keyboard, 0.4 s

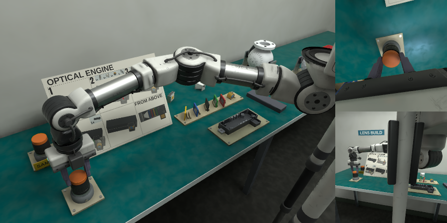R -227 565 435, -1 100 0, 79 1 61, 45. Base. Camera 657, 3 60 80, 100 -5 0

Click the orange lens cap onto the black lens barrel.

> r17 x9
